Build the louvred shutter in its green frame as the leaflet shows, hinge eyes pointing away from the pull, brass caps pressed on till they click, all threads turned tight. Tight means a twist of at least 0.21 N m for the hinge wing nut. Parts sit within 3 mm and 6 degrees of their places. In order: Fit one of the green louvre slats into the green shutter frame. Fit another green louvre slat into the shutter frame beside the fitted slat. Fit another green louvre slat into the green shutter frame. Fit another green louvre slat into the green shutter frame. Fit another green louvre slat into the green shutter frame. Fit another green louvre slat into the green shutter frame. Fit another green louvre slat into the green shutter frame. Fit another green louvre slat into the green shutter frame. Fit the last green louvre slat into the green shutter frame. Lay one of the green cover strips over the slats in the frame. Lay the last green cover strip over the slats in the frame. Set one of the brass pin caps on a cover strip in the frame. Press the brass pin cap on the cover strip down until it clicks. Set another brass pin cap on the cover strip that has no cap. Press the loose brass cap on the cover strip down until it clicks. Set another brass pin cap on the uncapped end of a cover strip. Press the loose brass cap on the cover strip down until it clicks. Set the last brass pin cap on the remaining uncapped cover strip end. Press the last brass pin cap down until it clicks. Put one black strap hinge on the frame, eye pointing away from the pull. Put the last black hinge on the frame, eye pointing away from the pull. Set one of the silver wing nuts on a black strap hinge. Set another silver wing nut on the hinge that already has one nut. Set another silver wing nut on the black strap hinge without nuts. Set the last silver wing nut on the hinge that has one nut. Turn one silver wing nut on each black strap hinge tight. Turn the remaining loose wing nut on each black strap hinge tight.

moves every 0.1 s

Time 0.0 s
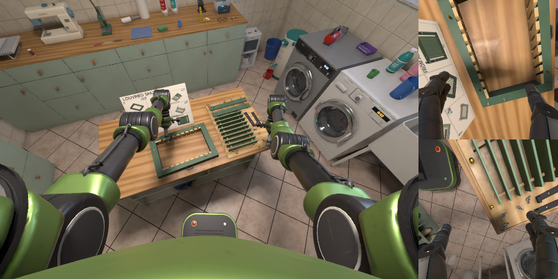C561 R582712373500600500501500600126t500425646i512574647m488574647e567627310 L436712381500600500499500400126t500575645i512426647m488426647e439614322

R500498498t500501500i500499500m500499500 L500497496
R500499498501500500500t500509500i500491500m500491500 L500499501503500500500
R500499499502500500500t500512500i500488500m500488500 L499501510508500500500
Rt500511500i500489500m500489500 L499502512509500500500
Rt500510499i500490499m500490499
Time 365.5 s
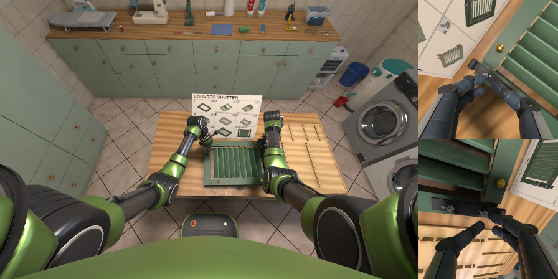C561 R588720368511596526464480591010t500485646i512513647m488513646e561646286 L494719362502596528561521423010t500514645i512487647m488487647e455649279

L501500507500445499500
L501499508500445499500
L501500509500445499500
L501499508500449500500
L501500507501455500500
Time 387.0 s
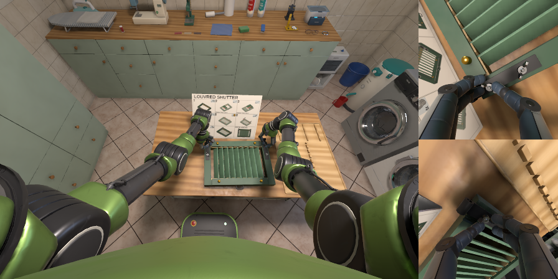C561 R586726367499596471565479427011t500485646i512514647m488513646e571639295 L495726366528596502436520426010t500514646i512487647m488487646e463633303

R499499501501539500500 L498498499500540501500
R499499500501517500500
hold
hold
R499498499500500500500
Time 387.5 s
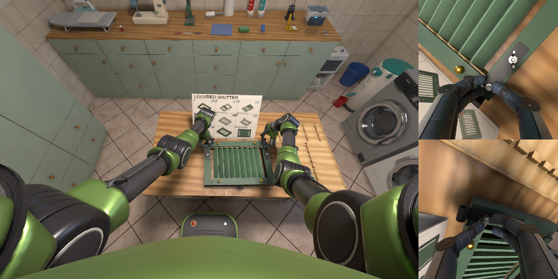C561 R586726368492596473546480414010t500486645i512514647m488513646e570643290 L495726366527596494420519444010t500514646i512487647m488487646e467629307

L499498499500500500500t500500499
Ri500499500
hold
hold
R499495498500492500500 L499495499501491500500
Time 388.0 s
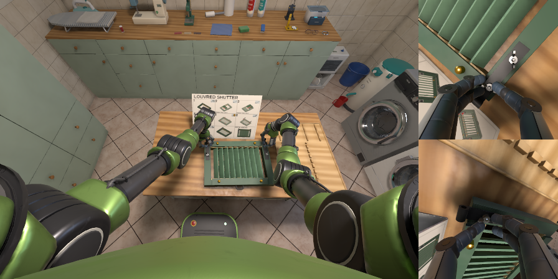C561 R586726367492596473547479414010t500486646i512514647m488513646e570643289 L495726366527596494420519444011t500515645i512487647m488487646e467629307

R499491498500481500500t500499500 L499491498501481500500
R499487498500466500500 L499487498500465500500
R499487497500453500500 L500487498500453499500
R499490497500441500500 L501491499500441499500
R499495497500432500500t500501500 L501495499500433499500t500500501
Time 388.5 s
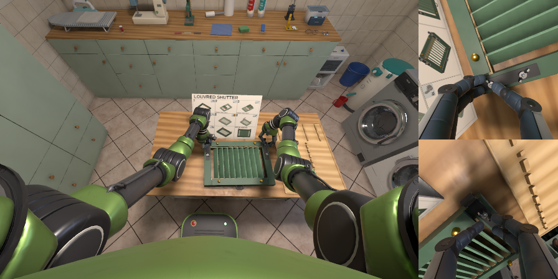C561 R586722367510596473588479458011t500485646i512513647m488513646e571639294 L495722366525596513469520407010t500514645i512487647m488487646e461637298

R499497497500428500500 L500498499500428500500
R500498497500427500500 L500499499499426499500
R500498497500426501500 L500499500499426499500
R501498498499426501500 L499499500500426499500
R501499499499426500500 L499499500500426499500
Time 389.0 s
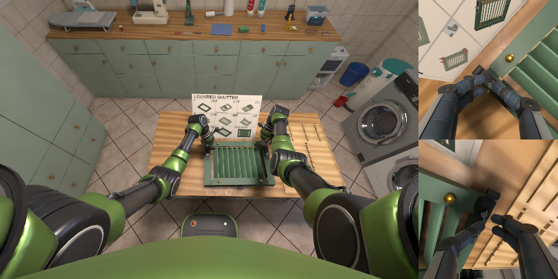C561 R588722367528596497577479560010t500486646i512513647m488513646e567637299 L495722368500596528569521430010t500514646i512487647m488487646e456647284

R501499499499426500500 L499499500500426499500
R500499499500426500500 L498499500500426499500
R500499500500427500500 L498499500500426499500
R500499500500429500500 L498499499501428499500
R501499500499431499500 L499499500501431500500
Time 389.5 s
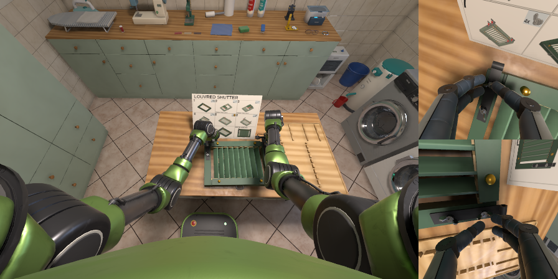C561 R588722368515596524482478596010t500486646i512513647m488513646e562644289 L494722368475596512593521530010t500514646i512487647m488487646e457650277

R500500500499441499500 L499500500501441500500
R499502499499453499500 L500502500501454499500
R499507499500471499500 L500507499501471499500
R499512499 L500513498
R499511499501506500500 L500512498500506500500
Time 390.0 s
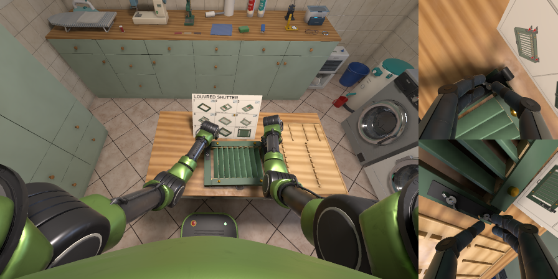C561 R588725368502596528435480573010t500486646i512513647m488513646e560648282 L494725368472596499565520573010t500514646i512487647m488487646e460649279

R499507498500524500500 L500507498500524500500
R498502498500542500500 L499502498500542500500
R498499498500556500500 L500500498500555500500
R498499497500565500500 L501499498500565500500
R498499497500570500500i500501500 L501500498500571499500m500500501
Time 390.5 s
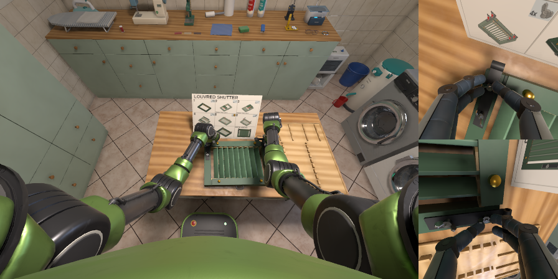C561 R588726368520596521500479598010t500485646i512513647m488513646e562643291 L494726368477596517597521512011t500515646i512487647m488487646e458650278

R497499497499573500500 L501500498500574499500t500499499
R497498498499574500500 L501500498500574499500
R497498498499574500500 L501499497500575499500
R497498499500574500500 L500499497500575499500
R497498499500575501500 L499499497499575499500
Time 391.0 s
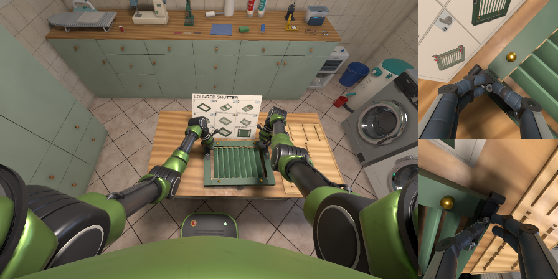C561 R587726367529596494582479553011t500485646i512514647m488513646e567634302 L495726367503596529562521424011t500515645i512487647m488486647e456647285

R497498500501575501500 L499499497499574500500m500500499
R498499500501575501500 L498499497499574500500
R498499500500574500500 L497499497499574500500
R498499501500574500500 L497499497500575500500
R498499501500574500500t500501499 L497498498500575501500t500499500
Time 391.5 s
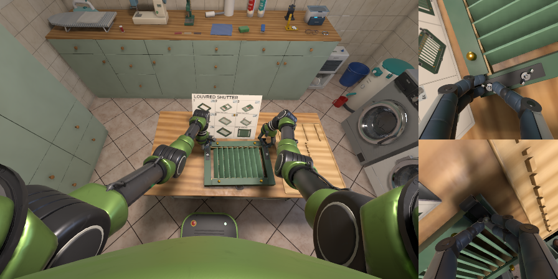C561 R586726367504596471577479440011t500485646i512514647m488513646e571638297 L495726366528596507450520416011t500515645i512487647m488486646e462635301

R499499501501559500500 L497498498500559501500
R499498500501535500500 L497498498499535501500t500499500
hold
hold
R499499499
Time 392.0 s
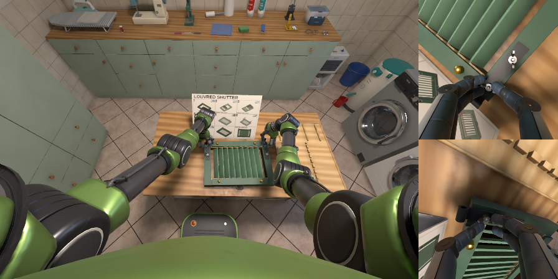C561 R586726367492596473546479414011t500485645i512514647m488513646e570643289 L494726365527596494419519444010t500514645i512487647m488486646e467628307

L499498499
hold
R499498499500498500500 L499497499501498500500
R499495499500491500500t500501500 L500494499501490500500t500501500
R498491499500480500500 L500490499501479500500
R498487498500465500500 L500487499500465499500
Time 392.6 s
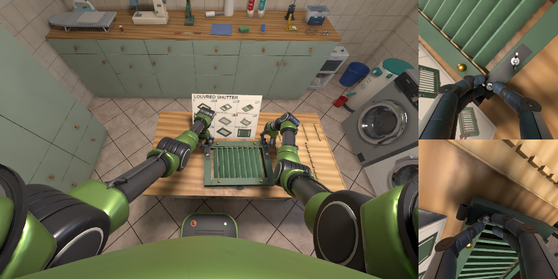C561 R586726367494596472551479417011t500485645i512514647m488513646e570642290 L495725366527596496423519439011t500515646i512487647m488486646e465631304

R498487497500452500500 L500487498500452499500
R499490497500440500500 L500491498500440499500
R499495496500432500500t500499500 L500495498500432500500
R500497497500428501500 L500498499500428500500
R500499497499427501500 L500499500499426499500
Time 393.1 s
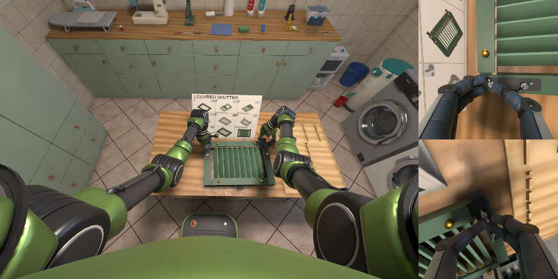C561 R587722367519596479597479490011t500486645i512514647m488513646e570637298 L495722367519596521502521402011t500515645i512487647m488486646e459642292

R500499498499426500500 L500499500500426499500
R501499498500426500500 L499499500500426499500
R501498498500426500500 L499499499500426499500
R501498498499426500500 L499499500500426499500
R500499499499426500500 L498499500500426499500
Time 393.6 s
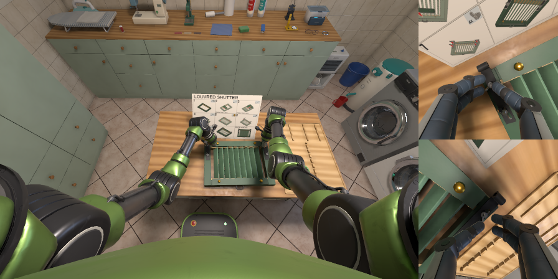C561 R588722367528596508551478583011t500485645i512514647m488513646e565639296 L495722368490596526589521459011t500515645i512487647m488486646e456649280

R500499500499427500500 L498499500500426499500
R500499500499429500500 L498500499501428499500
R500499500499432499500 L499500500501432499500
R500500500500442499500 L500501500501443499500
R500502500500455499500 L500502500501456499500
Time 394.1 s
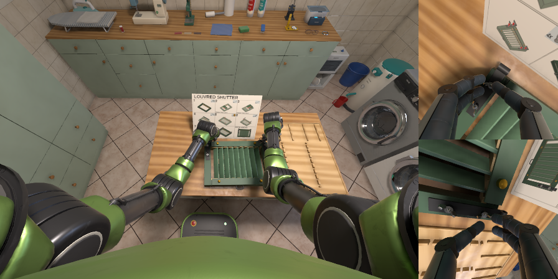C561 R588722368508596527454479587011t500485645i512514647m488513646e561647285 L493722368472596505580520556011t500515645i512487647m488486646e459649278

R500508499500473499500 L499507499501472500500
R499513499500488500500 L499513498501488500500
R498511498500508500500 L500511498500508500500
R498506498500526500500 L500506499500526500500
R498501498500544500500 L500502498500543500500
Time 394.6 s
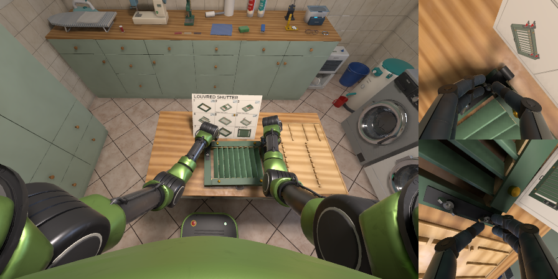C561 R588726368505596528445479581011t500485645i512514647m488513646e560647284 L493726368472596502573520565011t500515645i512487647m488486646e460649279

R498499498500556500500 L500500498500556500500
R498499497500565500500 L501500498500565499500
R497499497500570500500t500501500 L501500498500571499500m500500501
R497499497499573500500 L501500498500574499500t500499500
R497498498499574500500 L501499497500575499500
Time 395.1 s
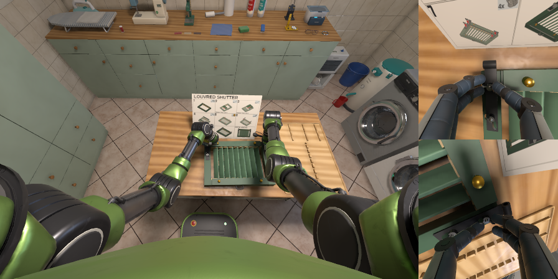C561 R588726368526596513534479592011t500485645i512514647m488513646e564639297 L494726368485596524595521478011t500515645i512487647m488486647e456649279

R497498498500575501500 L500499497500575499500
R497498499500575501500 L500499497500575499500
R497499499500575501500 L499499497500575500500t500499500
R497498500500574500500 L499499497499574500500
R497499500500574500500t500501500 L498499497499574500500
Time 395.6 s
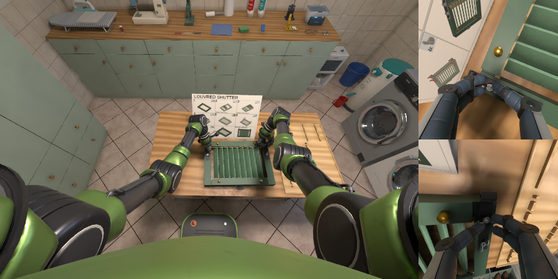C561 R587726367522596482597479509011t500485645i512514647m488513646e570634302 L495726367515596524521521405011t500515646i512487647m488486647e458643291

R498499501500574500500 L497499497499574500500t500498500
R499499501501574500500 L497499497500575500500
R499499501501573500500 L497499498500574501500
R499499500501557501500t500501500 L497498498500557501500
R498499500501532501500 L498498498500533501500
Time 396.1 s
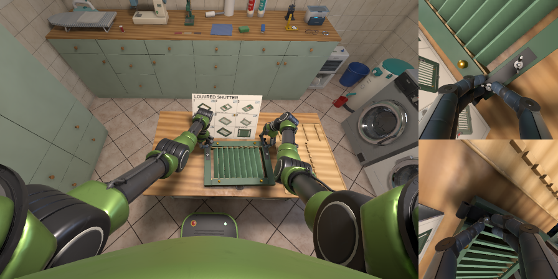C561 R586726367497596471561479424011t500485646i512514647m488513646e571641291 L495726366528596500432520430010t500514646i512487647m488486647e465630305

hold
R498499499500503499500t500501500i500499500 L499499499
Lt500500499
L499498499500500500500
hold
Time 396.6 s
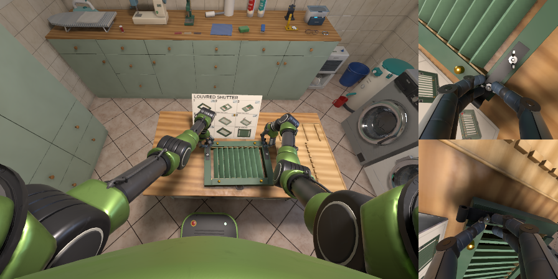C561 R586726368492596473546479414011t500486646i512514647m488513646e570643289 L495726366527596494419519444010t500514645i512487647m488487647e467629306

hold
hold
Ri500498499
hold
R499499498
hold
Rt500500499i500498500
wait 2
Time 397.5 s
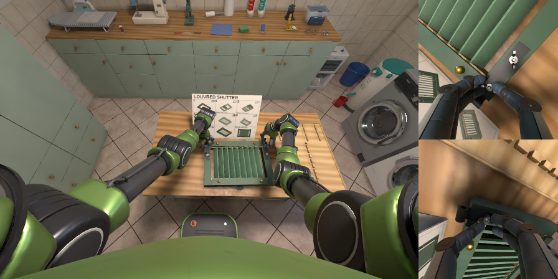C561 R585726367492596473546479414010t500485645i512513647m488513646e570643289 L495726366527596494420519444011t500515645i512487647m488487647e467629306

hold
R499494499500491500500 L498495498500491500500
R499490499500481500500 L499491498500480500500
R499486499500466500500 L499488498500465500500
R499487497500453500500i500501500 L500487499500453499500
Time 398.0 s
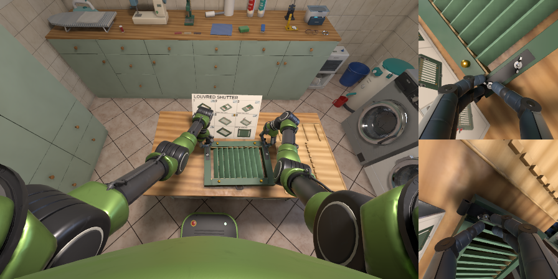C561 R586724367500596471567479429010t500486645i512512647m488513646e570642291 L495723366527596502438519424010t500514645i512487647m488487647e464633303

R499490497500441500500 L500491498500441499500t500500501
R499494497500433500500 L501495499500433499500
R500497497500428500500 L500498499500428500500
R500498497499426501500 L500499500500427500500
R500499498499426501500 L500499500499426499500
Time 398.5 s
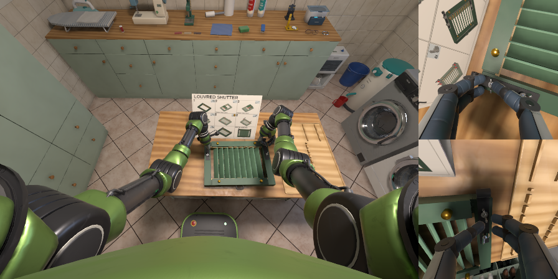C561 R587722366525596485595479521010t500486645i512513647m488513646e569637298 L495722367512596526532521408010t500514646i512487647m488487647e458644290

R500498498499426501500 L500499500500426499500
R501499498500426500500 L499499500500426499500
R501499499500426500500 L498499499500426499500
R501499499500427500500 L498499499500426499500
R500498500499427500500 L498499500500426499500
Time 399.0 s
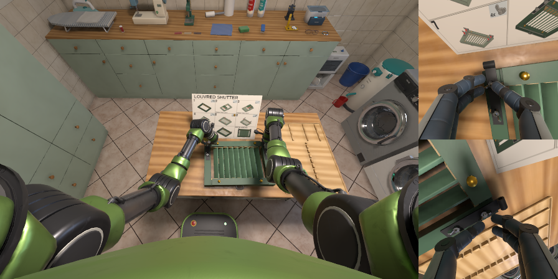C561 R588722368524596516523479595010t500486645i512513647m488513646e564641294 L494722368482596522597521488010t500514646i512487647m488487647e456650278

R500499500499429499500 L499500500501428499500
R500499500499431499500 L499499500501431499500
R500500500500440499500 L499500500501441499500
R500502500500452499500 L500502500501454499500
R499507499500470499500 L500507499501471500500
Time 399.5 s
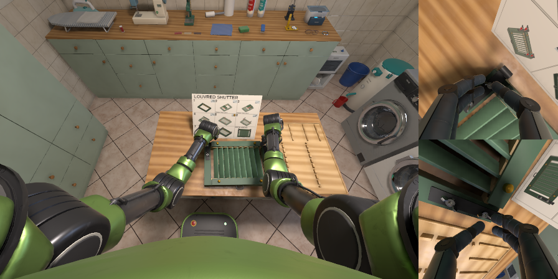C561 R588722368503596528440479577010t500486645i512513647m488513646e560648283 L493722368472596500570520569010t500514646i512487647m488487647e459649278

R499512499 L500513498
R499512498500506500500 L499512498500506500500
R499507498500524500500 L499507499500524500500
R498501498500543500500 L499502498500542500500
R497499498500557500500 L501499498500555500500
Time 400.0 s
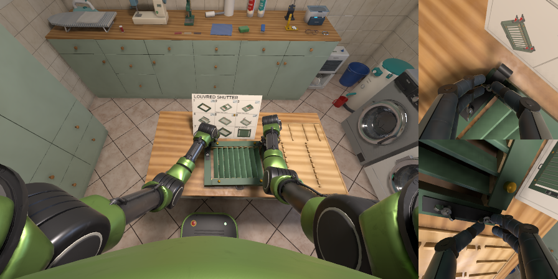C561 R588726368510596527462479590010t500485645i512513647m488513646e561646285 L493726368472596507585521549010t500514646i512487647m488487647e459649278

R497499497500566500500t500500501 L501499498500563499500
R497499497500570500500 L501500498500566499500t500500499
R497498497499571500500 L502500498500568499500
R497498498499571501500 L501499497500568499500
R497498498500571501500 L501499497500568499500
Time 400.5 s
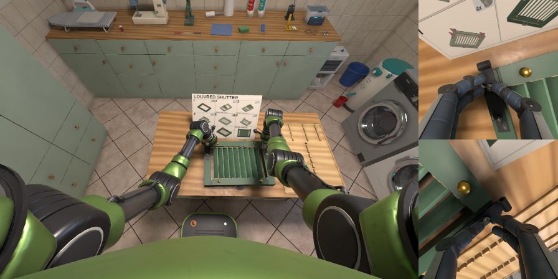C561 R588726367528596504559479578011t500485646i512513647m488513646e565637299 L495726367491596527587520456011t500515645i512487647m488487647e456649280

R497499499500571500500 L500499497500568499500
R497499499500571500500 L499499497500567500500
R497498499500570500500 L499499496499567500500
R498498499500552501500t500501499 L498499496499567500500
R498498499500529501500 L498499497499566500500
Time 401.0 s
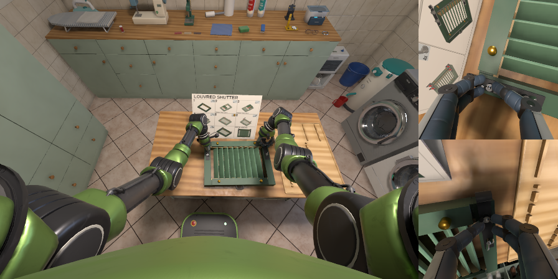C561 R586726367521596480598479502011t500485646i512513647m488513646e570634302 L495726367516596523518520404010t500514645i512487647m488487647e458642292

L498498497499549500500
L498498497499528500500
hold
hold
hold
hold
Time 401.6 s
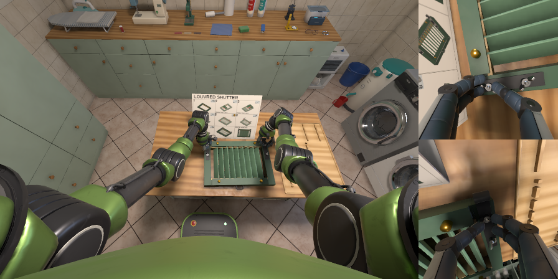C561 R586726367518596478598480493010t500486645i512514647m488513646e571634301 L495726366525596513475519405011t500514645i512487647m488486647e461637298

Lt500500501
Lm500500499
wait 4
Lt500500499
hold
Rt500500501
R500498499501499500500
R500494498501492500500
R500491498501483500500
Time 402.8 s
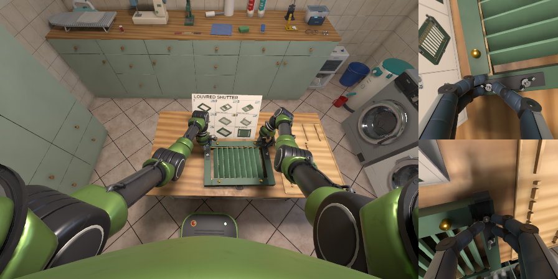C561 R587726367519596480598480498011t500485646i512514647m488513646e571635301 L495726366524596513475519405011t500515645i512487647m488486646e461637298

R500487498501468500500
R501487497501454500500t500500499
R501490497500442500500
R500494498500433499500
R500497499500429499500
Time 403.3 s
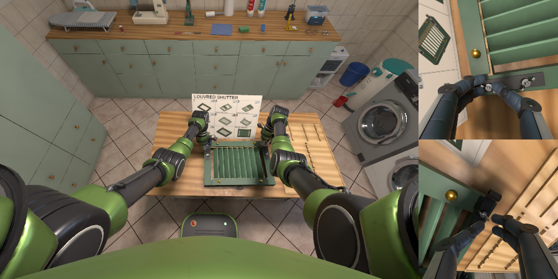C561 R588722367528596501571479567011t500485645i512514647m488513646e567637298 L495726366524596513475519405011t500515645i512487647m488486646e461637298

R500499499499427500500 Lt500500501
R501499499499426500500
R500499499499426500500
R500499499500426499500
R500499500500426499500
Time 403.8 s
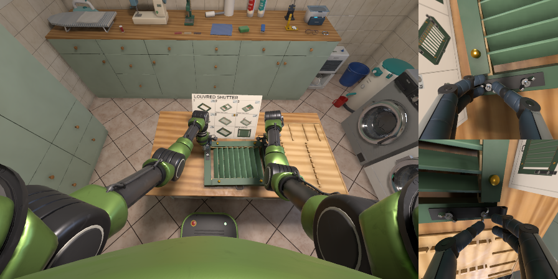C561 R588722368512596526471479593011t500485645i512514647m488513646e562645288 L495726366524596513475519405011t500515646i512487647m488486646e461637298

R499499500500426499500
R499499501500426499500 Lt500500499
R499499500500426499500
R499499500500427499500
R499500499500438499500
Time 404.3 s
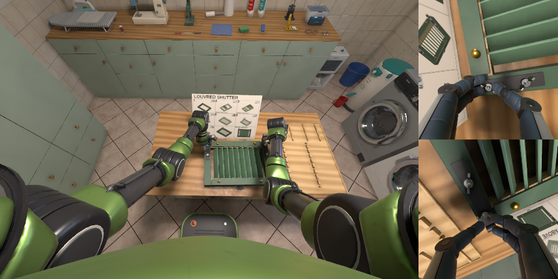C561 R587722369484596524406478526011t500485645i512514647m488513646e561650277 L495726366525596513475519405011t500515645i512487647m488486646e461637298

R499502500501453499500
R499508499501472499500
R498512499
R499511498
hold
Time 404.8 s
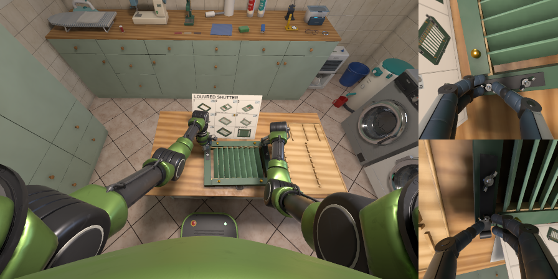C561 R587726369477596515404479483011t500485645i512514647m488513646e562651275 L495726366525596513475519405011t500515645i512487647m488486646e461637298

R499501499500500500500
hold
hold
R499499499500508499500 L498499499501508500500
R500499499501516499500 L498499499502516500500t500500501
R500499499501521499500 L497499499502522500500
